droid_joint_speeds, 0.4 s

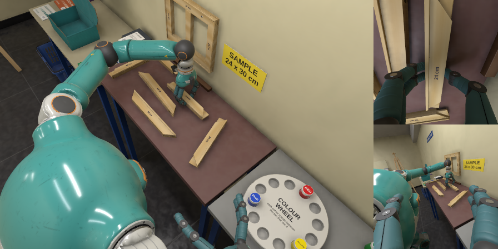R joints -11 49 70 142 -27 68 -123, 233 -251 262, 33 94 -7, 93 -33 -14, 126, tips 0 -75 146, 12 74 147, -12 74 147. L joints 87 63 -50 97 -93 97 53, 533 209 27, 0 -8 -100, 100 1 0, 29, tips 0 22 145, 12 -24 146, -12 -24 146. Torso joints 407. Base. Camera 65 -372 863, 37 46 -81, 79 -62 0

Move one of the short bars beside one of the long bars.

[0.00, 0.00, 0.00, 0.00, 0.00, 0.00, 0.00, 0.00, 0.000, 0.000, 0.000, 0.000, 0.000, 0.000, 0.000, 0.000, 0.000, 0.00, -0.02, -0.01, -0.04, 0.01, 0.02, -0.02, 0.89, 0.000, 0.000, 0.000, 0.000, 0.000, 0.000, 0.000, 0.000, 0.000, 0.000, 0.000, 0.000, 0.000]
